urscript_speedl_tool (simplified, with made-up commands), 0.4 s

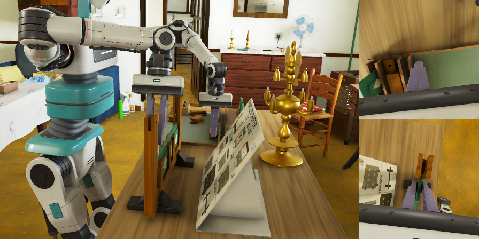R -56 336 927, -4 95 -30, -99 0 15, 17. L 152 497 1467, 0 100 0, -99 0 10, 0. Base. Camera 546, 1 29 96, 100 -3 0

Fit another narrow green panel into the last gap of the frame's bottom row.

right: speedl(in_tool([-0.006, 0.001, 0.019, 0.00, 0.00, 0.00]), a=5)
right: rq_move(254)
left: speedl(in_tool([-0.001, 0.000, 0.009, 0.00, 0.00, 0.00]), a=5)
left: rq_move(254)
set_base([0.000, 0.000, 0.000])
